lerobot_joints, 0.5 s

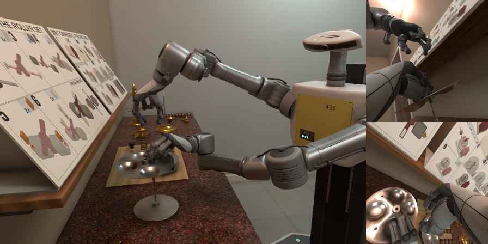R joints 110 49 -89 86 82 -104 94, 721 -222 329, -16 -12 -98, 71 -71 -3, 39, tips 14 23 134, 26 78 136, 6 78 135, -11 44 71. L joints 78 -1 -82 66 -21 -93 113, 741 -203 208, 89 2 -46, -44 -23 -87, 0, tips 19 -51 133, 27 -58 136, 6 -50 133, -11 -45 66. Torso joints 579. Base. Camera 1027 575 558, -46 -85 -27, -87 49 -5
{"right_j1.pos": 110.0, "right_j2.pos": 49.2, "right_j3.pos": -88.9, "right_j4.pos": 86.2, "right_j5.pos": 82.3, "right_j6.pos": -104.5, "right_j7.pos": 94.4, "right_grip.pos": 37, "right_thumb_x.pos": 14.1, "right_thumb_y.pos": 23.1, "right_thumb_z.pos": 133.8, "right_index_x.pos": 25.6, "right_index_y.pos": 77.7, "right_index_z.pos": 135.6, "right_middle_x.pos": 6.4, "right_middle_y.pos": 78.0, "right_middle_z.pos": 135.0, "right_ring_x.pos": -10.8, "right_ring_y.pos": 43.6, "right_ring_z.pos": 71.4, "left_j1.pos": 78.4, "left_j2.pos": -0.6, "left_j3.pos": -82.4, "left_j4.pos": 66.0, "left_j5.pos": -21.0, "left_j6.pos": -93.3, "left_j7.pos": 112.6, "left_grip.pos": 0, "left_thumb_x.pos": 18.7, "left_thumb_y.pos": -50.6, "left_thumb_z.pos": 132.8, "left_index_x.pos": 26.8, "left_index_y.pos": -58.2, "left_index_z.pos": 136.2, "left_middle_x.pos": 6.0, "left_middle_y.pos": -50.1, "left_middle_z.pos": 132.7, "left_ring_x.pos": -10.8, "left_ring_y.pos": -44.7, "left_ring_z.pos": 65.8, "t1.pos": 579.3, "forward.pos": 0.0, "left.pos": 0.0, "turn_left.pos": 0.0}

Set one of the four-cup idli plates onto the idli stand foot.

{"right_j1.pos": 111.2, "right_j2.pos": 33.3, "right_j3.pos": -97.9, "right_j4.pos": 63.2, "right_j5.pos": 86.7, "right_j6.pos": -104.0, "right_j7.pos": 96.4, "right_grip.pos": 37, "right_thumb_x.pos": 14.2, "right_thumb_y.pos": 23.6, "right_thumb_z.pos": 134.6, "right_index_x.pos": 25.7, "right_index_y.pos": 77.9, "right_index_z.pos": 135.6, "right_middle_x.pos": 6.4, "right_middle_y.pos": 78.0, "right_middle_z.pos": 135.0, "right_ring_x.pos": -10.8, "right_ring_y.pos": 43.4, "right_ring_z.pos": 72.0, "left_j1.pos": 78.5, "left_j2.pos": -0.7, "left_j3.pos": -82.5, "left_j4.pos": 65.8, "left_j5.pos": -21.1, "left_j6.pos": -93.2, "left_j7.pos": 112.6, "left_grip.pos": 1, "left_thumb_x.pos": 17.7, "left_thumb_y.pos": -50.2, "left_thumb_z.pos": 133.1, "left_index_x.pos": 25.0, "left_index_y.pos": -52.2, "left_index_z.pos": 134.5, "left_middle_x.pos": 7.1, "left_middle_y.pos": -53.1, "left_middle_z.pos": 134.0, "left_ring_x.pos": -10.8, "left_ring_y.pos": -44.5, "left_ring_z.pos": 64.3, "t1.pos": 578.8, "forward.pos": 0.0, "left.pos": -0.1, "turn_left.pos": 0.0}
